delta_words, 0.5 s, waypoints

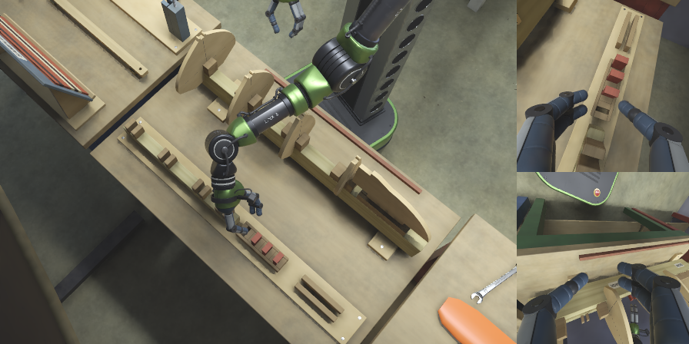R 73 1282 919, 3 81 -58, 84 -33 -43, 41, tips 0 -29 145, 12 29 147, -12 29 146. L -32 1294 330, 44 84 -33, -47 -10 -88, 43, tips 0 31 146, 12 -29 147, -12 -29 146. Base. Camera 1424, -1 94 34, 100 1 0

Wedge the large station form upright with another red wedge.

R away 1 open 1t500500500i500500500m500499500 L right 12 down 16 near 31 cw 1 tipleft 3t500500500i500500500m500500500 B500500500
